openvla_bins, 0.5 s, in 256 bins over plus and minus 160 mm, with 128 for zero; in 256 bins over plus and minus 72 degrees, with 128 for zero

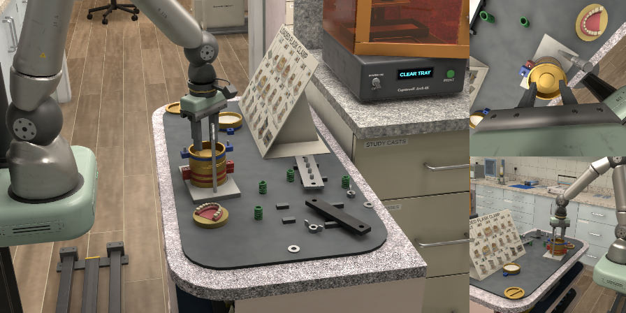R -68 -36 1488, 3 90 44, -64 35 -69, 45. Base. Camera 741, -3 -90 -44

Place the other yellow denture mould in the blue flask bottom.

92 129 91 129 170 148 127 128 128 128
